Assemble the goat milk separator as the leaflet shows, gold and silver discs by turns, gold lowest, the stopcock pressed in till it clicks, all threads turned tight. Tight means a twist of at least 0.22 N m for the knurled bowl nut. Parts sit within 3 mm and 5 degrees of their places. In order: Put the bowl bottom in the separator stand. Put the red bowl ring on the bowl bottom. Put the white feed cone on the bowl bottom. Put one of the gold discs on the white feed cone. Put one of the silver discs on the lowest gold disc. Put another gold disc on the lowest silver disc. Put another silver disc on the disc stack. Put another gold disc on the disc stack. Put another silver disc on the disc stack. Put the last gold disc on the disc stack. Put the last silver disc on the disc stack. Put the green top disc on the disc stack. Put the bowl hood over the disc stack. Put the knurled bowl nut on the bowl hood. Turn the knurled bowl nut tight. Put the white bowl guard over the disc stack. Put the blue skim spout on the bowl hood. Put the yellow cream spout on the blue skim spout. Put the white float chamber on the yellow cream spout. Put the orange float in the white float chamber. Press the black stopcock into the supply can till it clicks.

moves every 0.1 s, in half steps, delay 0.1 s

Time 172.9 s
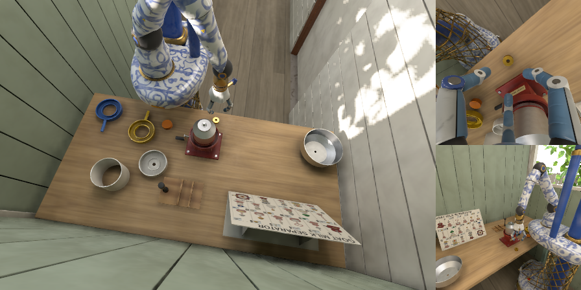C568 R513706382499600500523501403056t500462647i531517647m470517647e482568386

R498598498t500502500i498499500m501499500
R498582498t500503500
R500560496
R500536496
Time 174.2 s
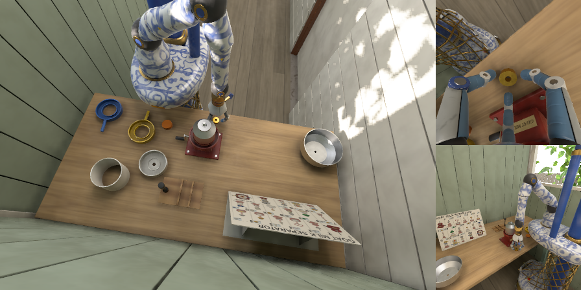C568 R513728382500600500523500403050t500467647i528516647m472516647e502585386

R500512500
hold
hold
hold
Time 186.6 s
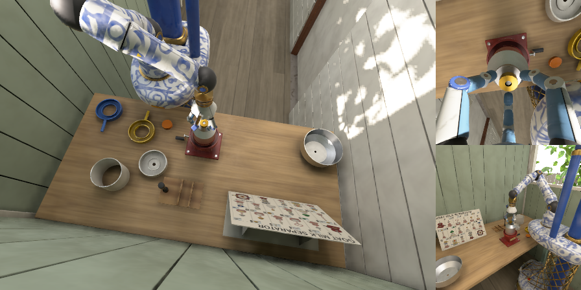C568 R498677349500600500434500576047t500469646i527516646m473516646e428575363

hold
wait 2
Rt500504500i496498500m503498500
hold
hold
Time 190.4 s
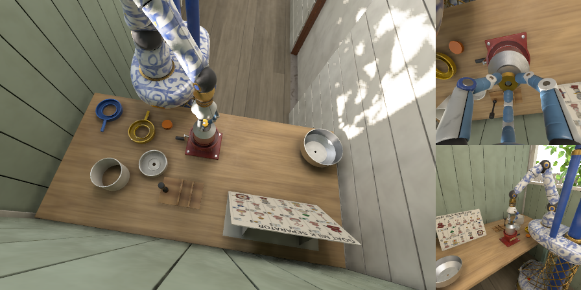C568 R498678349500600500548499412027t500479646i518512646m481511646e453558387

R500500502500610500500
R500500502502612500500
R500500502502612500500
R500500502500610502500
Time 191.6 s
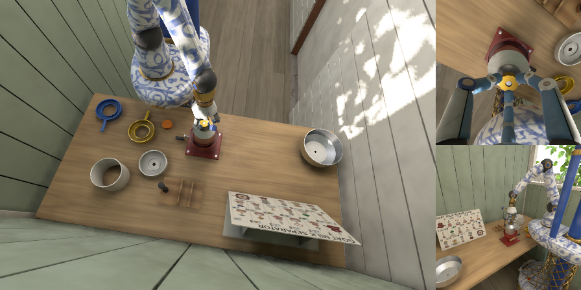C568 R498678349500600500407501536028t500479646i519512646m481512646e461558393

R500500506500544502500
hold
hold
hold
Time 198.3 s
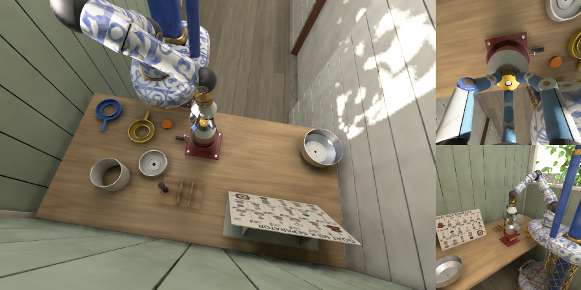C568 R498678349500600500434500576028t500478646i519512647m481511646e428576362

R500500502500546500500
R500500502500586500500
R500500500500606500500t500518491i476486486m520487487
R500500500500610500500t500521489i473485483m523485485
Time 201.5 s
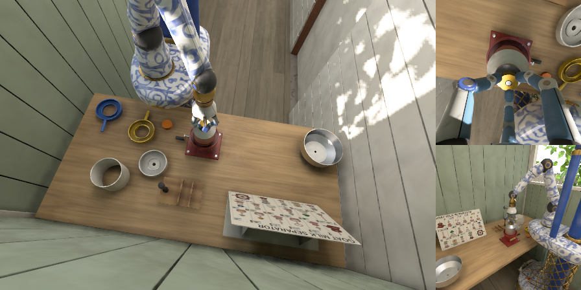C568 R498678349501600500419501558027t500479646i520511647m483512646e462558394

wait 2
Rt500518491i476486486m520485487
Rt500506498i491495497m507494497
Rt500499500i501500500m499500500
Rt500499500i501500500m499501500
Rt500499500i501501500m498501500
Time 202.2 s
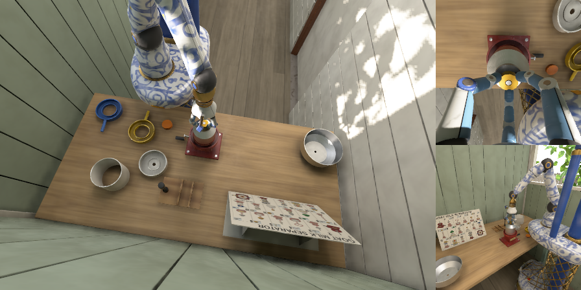C568 R498678349500600500422501563031t500477646i522512647m481513646e462558394

Rt500498500
Rt500494500i504503499m495502500
Rt500492500i506504499m493503500
Rt500494500m494502500
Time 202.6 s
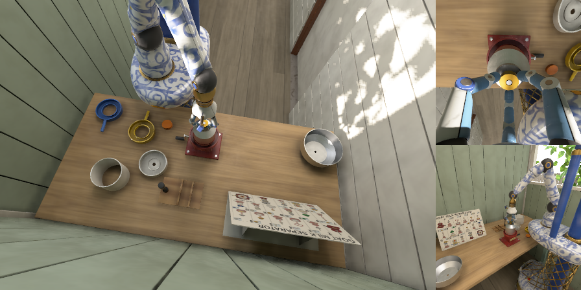C568 R498678349500600500422500562038t500473646i524514647m478514646e462558394

Ri502502500m496501500
hold
Ri499500500
R500500500500492500500
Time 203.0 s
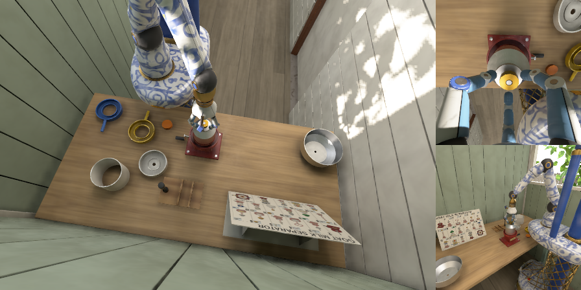C568 R498678349500600500421500562047t500468646i528516647m473516646e462558394

R500500500500454500500m499500500
R498500500500414500500
R498500500500394500500
R500500500500390500500
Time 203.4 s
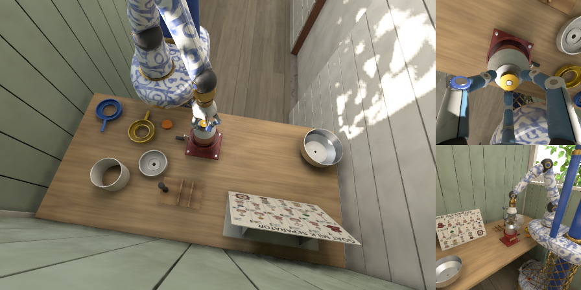C568 R498678349500600500401500515047t500468646i528516647m473516646e461558392

R502500500500388500500
R500500500500388500500
R500500500502390500500
R500500500502390500500
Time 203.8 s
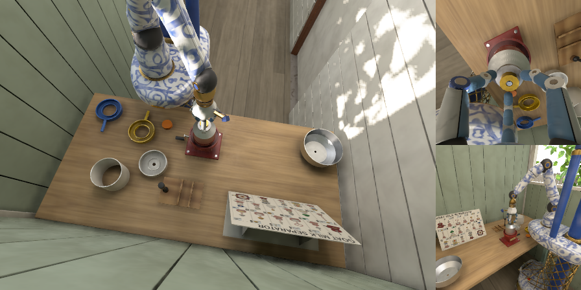C568 R498678349500600500421500438047t500468646i528516647m473516646e459558390

R500500500500390500500
R498500502500388498500
R500498500502388498500e479504485
R500500498502390500500
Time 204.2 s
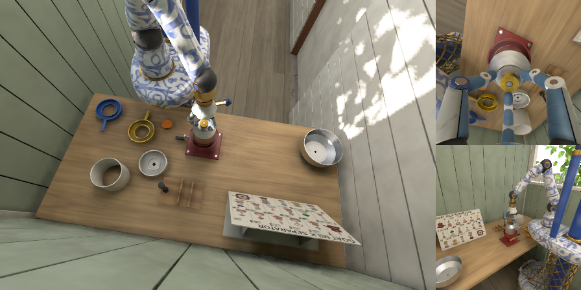C568 R498678349500600500491500400047t500468646i528516647m473516646e455558388

R500500498500390500500
R500500500500390500500
R500500502500390500500
R500500500500388500500
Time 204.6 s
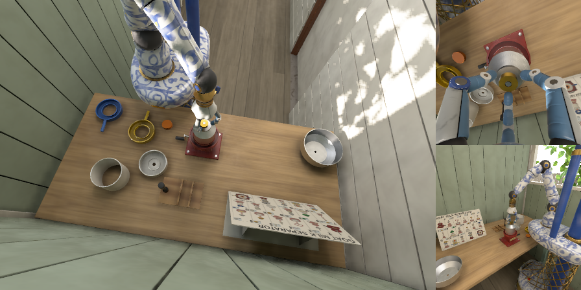C568 R498678349500600500566500425047t500468646i528516647m473516646e452559385

R500500500500388500500e475506479
R500500500502390500500
R498500500502390500500
R500500500500390500500
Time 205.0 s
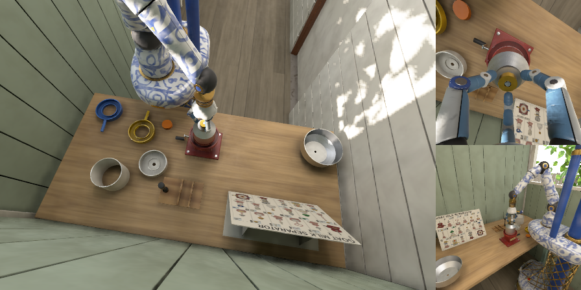C568 R498678349500600500600500496047t500468646i528516647m473516646e447561381

R500500500500390500500
R500500500500390500500
R500500498500390500500
R500500500500390500500
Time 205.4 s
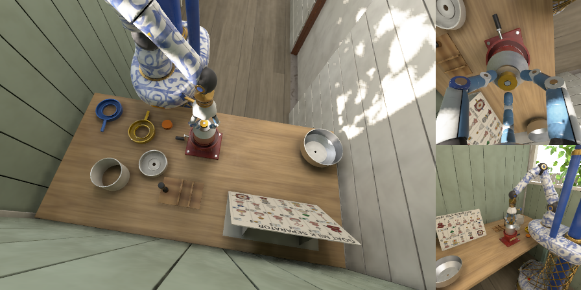C568 R498678349500600500572500570047t500468646i528516647m473516646e442564376

R500500500500390500500e462524466
R498500500500390500500
R500500498500390500500
R500500500500388500500
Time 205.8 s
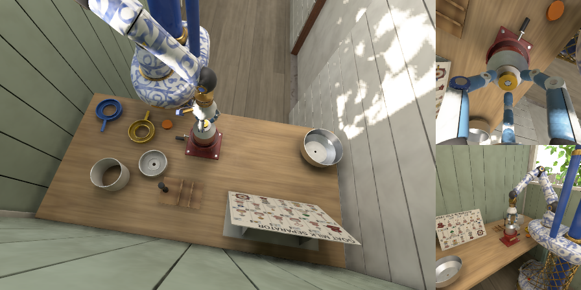C568 R498678349500600500499500600047t500468646i528516647m473516646e434569369

R500500500502390500500
R498500500502398500500
R500500500500434500500
hold
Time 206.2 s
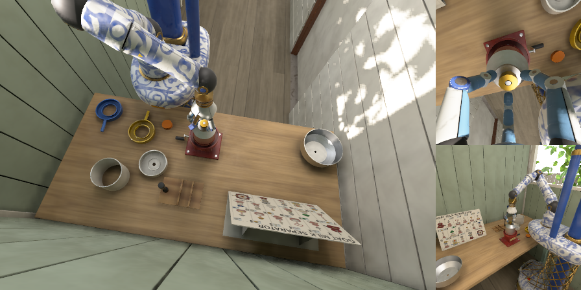C568 R498678349500600500436500577047t500468646i528516647m473516646e428576362

hold
hold
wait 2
R500500502
hold
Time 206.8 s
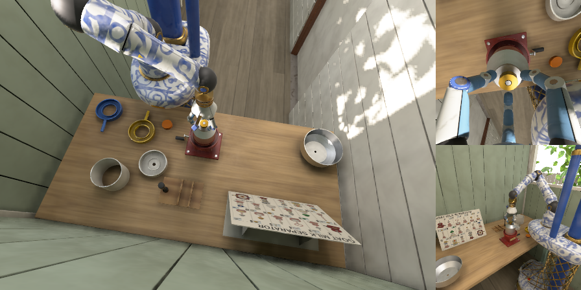C568 R498678349500600500435500576047t500468646i528516647m473516646e428575362

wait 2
Rt500505500i496497500m504498500
hold
Rt500505500i496497500
Rt500505500i496498500m504498500
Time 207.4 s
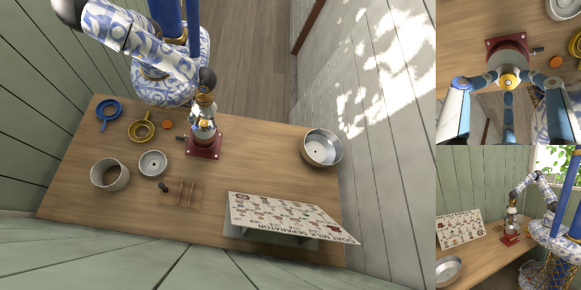C568 R498678349500600500435500576040t500473646i525514647m475514646e429575362

Rt500505500i496498500m504498500
Rt500505500i496498500m504498500
Rt500499500i496498500m504498500
Ri499500500m504498500
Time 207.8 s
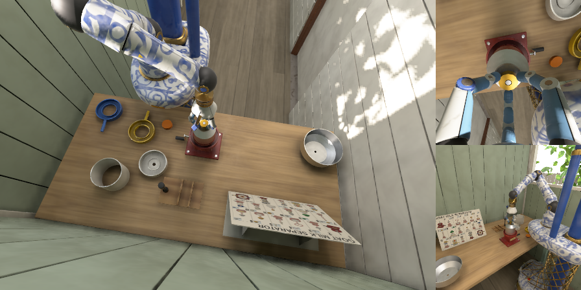C568 R498678349500600500435500576032t500476647i521512647m479512647e429575362

Rt500506498i494497498m505497498
Rt500516494i483490491m516491492
Rt500524489i473484483m525485484
Rt500518492i478487488m521488488
Ri479487488
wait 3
R500498500500524500500
R500498500500566500500
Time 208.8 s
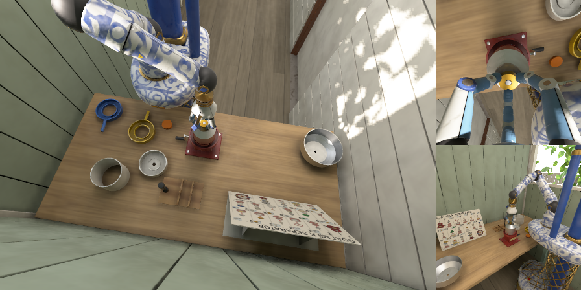C568 R498678349500600500436500577028t500478646i519511646m481510646e429575363

R500500500500598500500t500519491i477487486m522489487
R500500500500610500500t500520490i475486485m523488486
R498498502500612500500t500522489i473485483m525487484
R498498502500610500500t500524487i470484480m528485481
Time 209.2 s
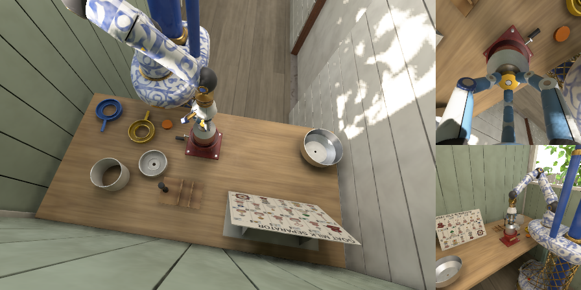C568 R498678349500600500501500600028t500478646i519511646m482511646e436568370

R498500502500610500500
R498500504500612500500m528486482
R498498504500612500500i471483481
R500498504500610500500
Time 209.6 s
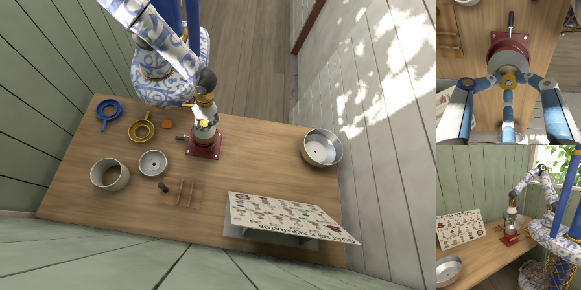C568 R498679349500600500573500568027t500478646i519512646m481510646e443563377

R500498506500610500500
R500498506502612500500
R500500506502612500500
R500500506500610500500m530487481
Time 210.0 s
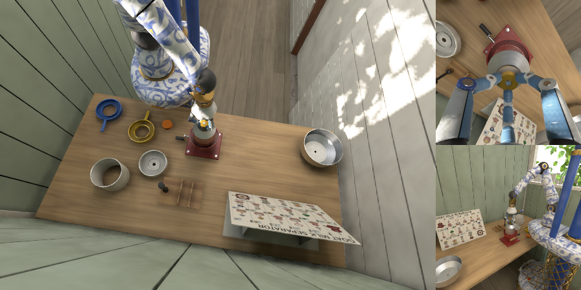C568 R498679349500600500600500493027t500478646i518512646m481510646e448560382

R502498506500610502500
R502500506500610500500
R502500506500610500500
R502498506500610500500
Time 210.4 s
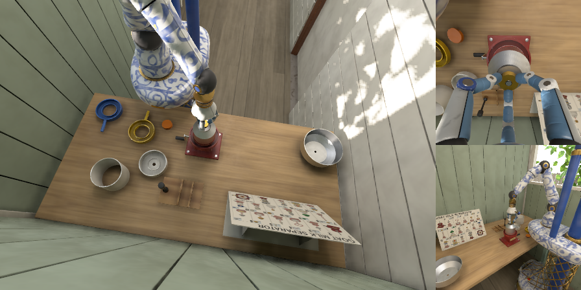C568 R497679349500600500564500423027t500479646i519512646m481511646e453559386

R504500506500610500500
R504500506500610500500e512498507
R504498504500610500500t500523488i472482481m529487482
R504500504502612500500
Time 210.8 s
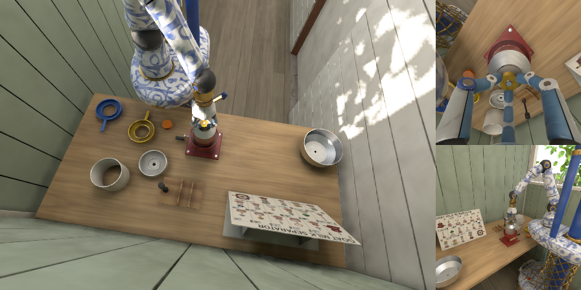C568 R497679349500600500489500401027t500479645i519513646m481511646e456558388

R504500504500612500500m530486481
R504500502500610500500
R504500502500610500500
R502500502500610500500
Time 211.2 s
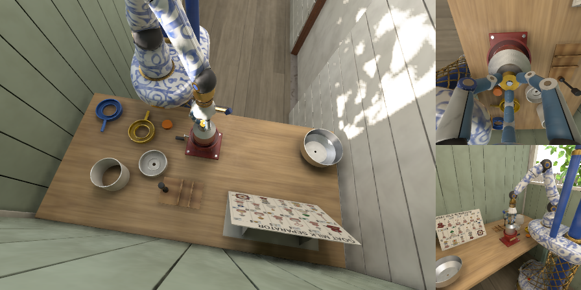C568 R498679349500600500420500440027t500480645i520513646m482513646e459558391

R502500502500610500500
R502500502500610500500
R502500500500612500500
R500500500500612500500t500522489i469484480m527484482
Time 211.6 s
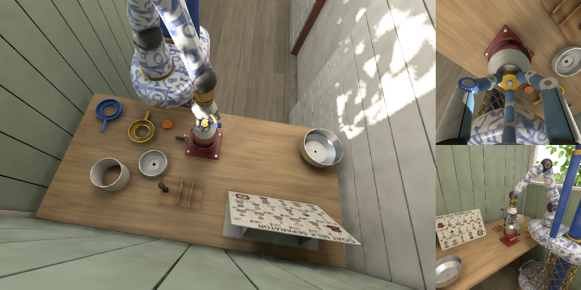C568 R498679349500600499401500516027t500480645i521512646m484513645e462558393

R500500502502586500500
R498500502502544500500
Ri468485480m526485482
hold
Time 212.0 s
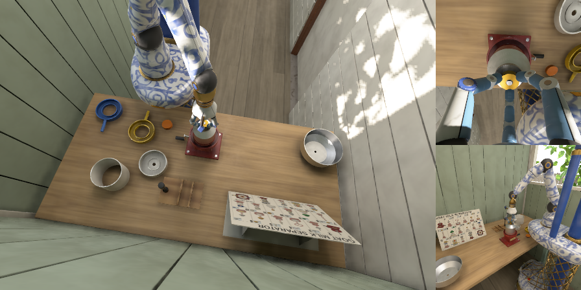C568 R498679349500600500422500562027t500479646i521511646m484512645e463558394

hold
Rt500512495i482492492m514492493
Rt500499500i500499500m501500500
Ri501500500m499500500
Rt500499500i501501500m499501500
R500500500t500499500i501501500m499501500
Rt500498500i501502500m498502500
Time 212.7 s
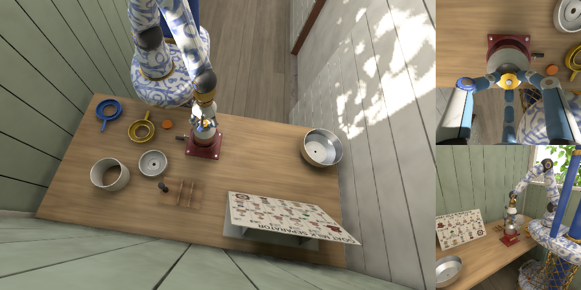C568 R498679349500600500421500562033t500476647i524512647m481513646e463558394

Rt500493500i506504500m493504500
Rt500492500i505504500m492503500
Rt500495500i503502500
Ri500501500
hold
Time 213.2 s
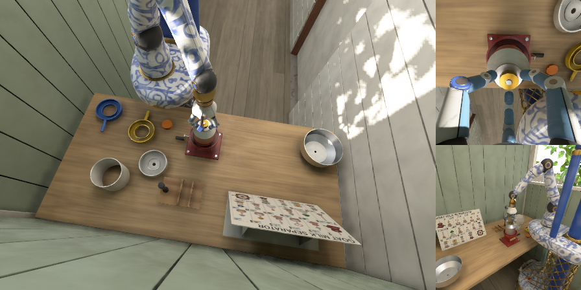C568 R498679349500600500421500562047t500468647i528516647m474516646e463558394

hold
R500500500500476500500
R500500500500432500500
R500500500500400500500
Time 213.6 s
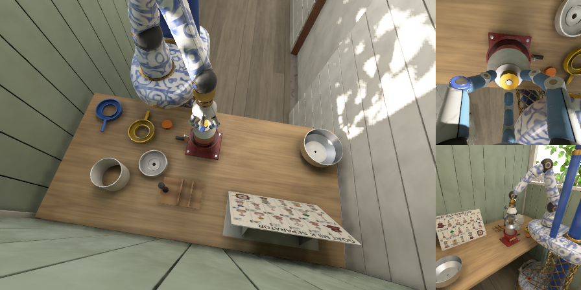C568 R498679349500600500410500543047t500468647i527516647m473516646e462558393

R500500500500390500500
R500500500500390500500
R500500500500390498500
R498500500500390498500
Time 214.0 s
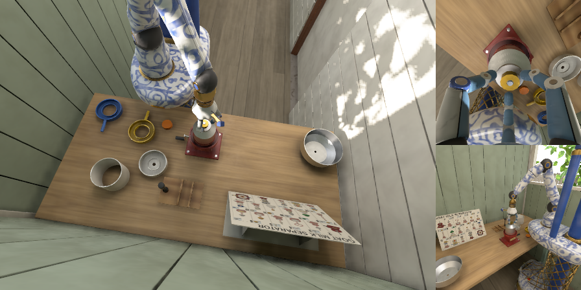C568 R498679349500600500406500465047t500468647i527516647m473516646e460558391

R498500500500388500500
R500500500500388500500e481502483
R500500500502390500500
R500500500502390500500
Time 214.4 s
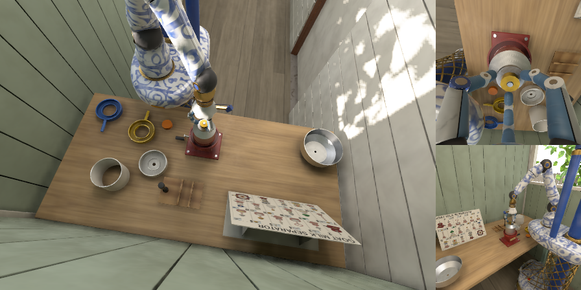C568 R498679349500600500461500408047t500468647i527516647m473516646e456558388

R500500500500390500500
R500498500500390500500
R500500500502390500500
R500500500502388500500
